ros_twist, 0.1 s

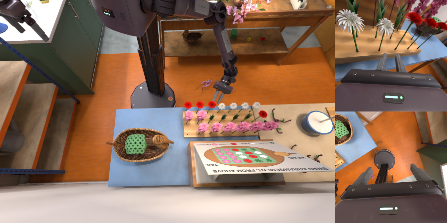R 401 -191 537, 0 -1 -100, 0 -100 1, 110. L 125 600 45, 90 -7 -43, 4 -97 25, 24. Base. Camera 658 494 960, -34 -16 -92, -39 92 -2

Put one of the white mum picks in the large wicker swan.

right_twist: {linear: {x: 0.000, y: 0.000, z: 0.000}, angular: {x: 0.00, y: 0.00, z: 0.00}}
right_gripper: {position: 0.110}
left_twist: {linear: {x: -0.092, y: 0.194, z: 0.084}, angular: {x: 0.54, y: 0.04, z: 0.21}}
left_gripper: {position: 0.024}
cmd_vel: {linear: {x: 0.000, y: 0.000}, angular: {z: 0.00}}
